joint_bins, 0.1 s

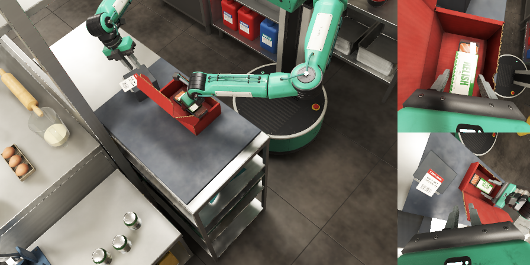R joints 89 22 -79 55 -78 96 -6, 745 -143 1132, -14 29 -95, -63 71 31, 25. L joints 74 27 -87 83 90 -64 -37, 645 32 947, 0 -41 -91, -100 0 0, 69. Torso joints 725. Base. Camera 1108 805 2161, -27 -45 -85, -71 69 -14

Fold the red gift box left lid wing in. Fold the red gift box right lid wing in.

128 128 128 128 128 128 128 57 129 129 129 129 129 126 130 159 128 128 128 128
